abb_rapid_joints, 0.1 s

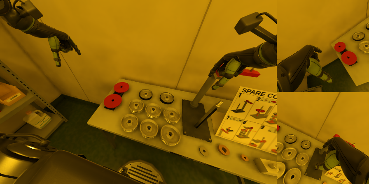R joints 122 54 -90 117 88 -81 72, 448 -163 353, 1 19 -98, 100 -5 0, 44, tips 15 7 125, 15 87 125, 6 44 74, -10 40 66, -22 39 60. L joints 11 101 23 104 99 -85 19, 391 441 379, 0 0 -100, -100 0 0, 71, tips 15 12 123, 15 -105 124, 6 -43 74, -10 -40 66, -21 -39 60. Torso joints 337. Base. Head 17 45. Camera 98 25 568, 67 21 -71, 30 -95 0
T_ROB_R: MoveAbsJ [121.6,53.9,-89.8,117.0,87.7,-80.9,72.0], vmax, fine, tool0;
T_ROB_R: g_MoveTo 43.6;
T_ROB_R: Set_thumb [15.3,6.8,124.6];
T_ROB_R: Set_index [15.1,86.7,125.4];
T_ROB_R: Set_middle [6.3,44.1,74.4];
T_ROB_R: Set_ring [-10.1,40.4,66.4];
T_ROB_R: Set_little [-21.6,38.9,60.1];
T_ROB_L: MoveAbsJ [11.1,100.8,23.2,104.4,98.7,-84.6,18.5], vmax, fine, tool0;
T_ROB_L: g_MoveTo 71.5;
T_ROB_L: Set_thumb [15.1,12.3,123.0];
T_ROB_L: Set_index [14.9,-105.3,123.7];
T_ROB_L: Set_middle [6.3,-43.1,74.5];
T_ROB_L: Set_ring [-9.9,-40.2,66.2];
T_ROB_L: Set_little [-21.1,-39.2,59.7];
Set_torso [337.2];
Set_base [0.0,0.0,0.0];
Set_head [17.3,45.4];

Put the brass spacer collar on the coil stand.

T_ROB_R: MoveAbsJ [117.3,64.0,-90.5,121.3,85.6,-76.4,68.1], vmax, fine, tool0;
T_ROB_R: g_MoveTo 43.8;
T_ROB_R: Set_thumb [15.3,6.7,124.6];
T_ROB_R: Set_index [15.1,87.0,125.4];
T_ROB_R: Set_middle [6.3,43.1,74.4];
T_ROB_R: Set_ring [-10.2,40.8,66.1];
T_ROB_R: Set_little [-21.2,39.2,60.4];
T_ROB_L: g_MoveTo 71.8;
T_ROB_L: Set_thumb [15.0,12.0,123.1];
T_ROB_L: Set_index [14.8,-105.5,124.2];
T_ROB_L: Set_middle [6.3,-43.0,74.3];
T_ROB_L: Set_ring [-9.9,-40.2,66.4];
T_ROB_L: Set_little [-21.6,-38.9,60.2];
